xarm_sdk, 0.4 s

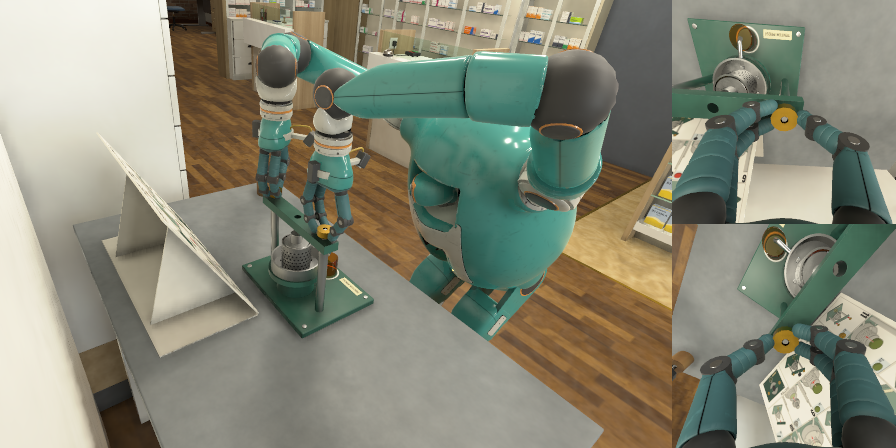R 508 -75 210, 1 1 -100, 66 75 1, 19, tips 0 -19 145, 12 17 146, -12 18 146. L 478 98 207, 0 -1 -100, -19 98 -1, 20, tips 0 21 145, 12 -15 147, -12 -17 146. Base. Camera 772 640 590, -43 -74 -52, -89 46 8
right.set_servo_cartesian([507.7, -75.3, 209.5, 179.5, 0.1, 139.0])
right.set_gripper_position(131)
right.move_thumb(0.0, -18.9, 145.0)
right.move_index(11.5, 16.9, 146.0)
right.move_middle(-11.5, 18.3, 146.4)
left.set_servo_cartesian([478.2, 98.0, 206.6, -179.6, 0.2, -169.3])
left.set_gripper_position(137)
left.move_thumb(0.0, 21.3, 145.5)
left.move_index(11.5, -15.0, 146.8)
left.move_middle(-11.5, -17.4, 146.2)
base.move(0.0, 0.0, 0.0)

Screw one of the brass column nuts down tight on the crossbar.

right.set_servo_cartesian([507.6, -74.7, 208.1, 179.5, -0.7, 92.1])
right.set_gripper_position(27)
right.move_thumb(0.0, 8.2, 132.0)
right.move_index(11.5, -2.2, 137.9)
right.move_middle(-11.5, -4.8, 136.2)
left.set_servo_cartesian([480.0, 97.8, 206.2, -179.6, 0.1, -216.5])
left.set_gripper_position(24)
left.move_thumb(0.0, -0.8, 136.1)
left.move_index(11.5, 1.7, 139.4)
left.move_middle(-11.5, 1.4, 139.3)
base.move(0.1, -0.1, 0.0)
